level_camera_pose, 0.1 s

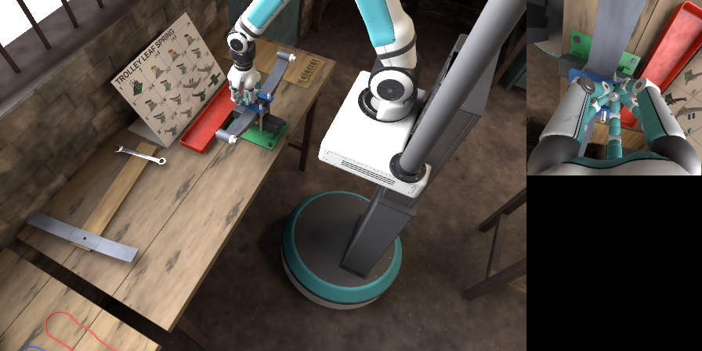R -65 905 880, -1 100 0, -47 0 88, 13, tips 0 -15 145, 14 -4 144, 9 11 145, -8 12 145, -15 -5 146. Base. Camera 1923, 0 85 53, 100 0 0
R484726470499600500453500588013t500500500i500500500m500500500r500500500l500500500 B500500500

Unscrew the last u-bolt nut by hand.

R484726470500600500419501558000t500508496i490502494m493492494r504490495l513506492
